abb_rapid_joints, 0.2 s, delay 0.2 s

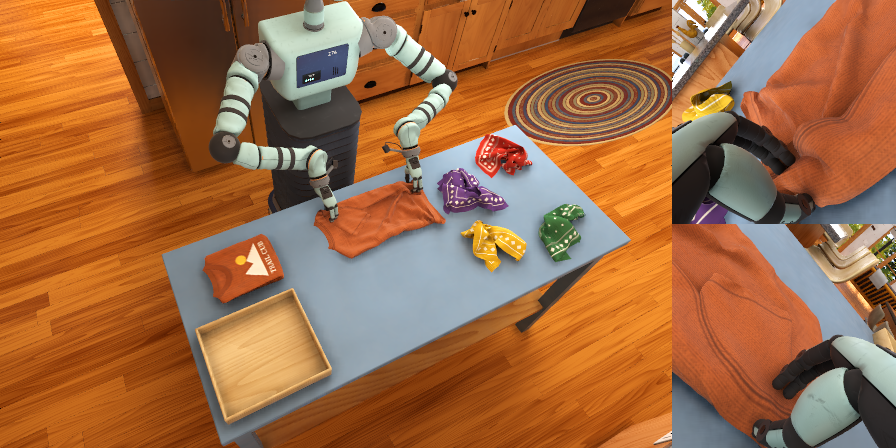R joints 69 52 -91 117 48 -83 123, 453 -137 855, 3 0 -100, 100 0 3, 30, tips 13 18 104, 18 61 105, 3 62 105. L joints 39 52 -55 117 45 -87 95, 464 181 855, 4 0 -100, -100 0 -4, 29, tips 13 -19 104, 17 -60 105, 4 -62 105. Torso joints 281. Base. Camera 1256 -542 2098, -50 27 -82, 44 90 3
T_ROB_R: MoveAbsJ [69.0,52.4,-90.7,117.1,48.2,-83.1,123.4], vmax, fine, tool0;
T_ROB_R: g_MoveTo 30.5;
T_ROB_R: Set_thumb [12.9,18.0,104.1];
T_ROB_R: Set_index [17.6,60.5,105.1];
T_ROB_R: Set_middle [3.4,61.6,104.9];
T_ROB_L: MoveAbsJ [38.9,51.9,-54.7,116.6,45.2,-87.0,95.4], vmax, fine, tool0;
T_ROB_L: g_MoveTo 29.3;
T_ROB_L: Set_thumb [12.9,-19.4,104.2];
T_ROB_L: Set_index [17.4,-60.5,105.0];
T_ROB_L: Set_middle [3.5,-62.0,104.8];
Set_torso [281.4];
Set_base [0.0,0.0,0.0];

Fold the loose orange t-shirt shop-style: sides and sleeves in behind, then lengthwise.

T_ROB_R: MoveAbsJ [68.9,52.1,-90.7,116.2,47.8,-82.3,122.9], vmax, fine, tool0;
T_ROB_R: g_MoveTo 0.0;
T_ROB_R: Set_thumb [15.5,44.1,96.3];
T_ROB_R: Set_index [17.1,41.0,99.7];
T_ROB_R: Set_middle [3.4,48.7,101.7];
T_ROB_L: MoveAbsJ [39.1,51.6,-54.7,115.7,45.6,-86.7,95.0], vmax, fine, tool0;
T_ROB_L: g_MoveTo 0.0;
T_ROB_L: Set_thumb [15.0,-43.5,96.9];
T_ROB_L: Set_index [17.4,-41.5,100.0];
T_ROB_L: Set_middle [3.9,-50.1,102.2];
